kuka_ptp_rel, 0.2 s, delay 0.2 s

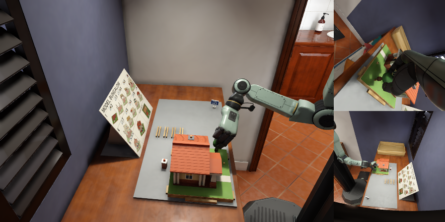R joints 6 -7 110 45 -92 -110, 463 111 101, 42 13 -90, -21 98 4, 18, tips 20 30 148, 21 79 150, 8 54 76, -13 52 68. Torso joints 811. Base. Camera 419 915 809, 27 -78 -57, -95 -32 -1

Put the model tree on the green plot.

PTP_REL {A1 0.16, A2 -0.09, A3 -0.72, A4 0.01, A5 0.48, A6 -0.68}
GRIP(2.6)
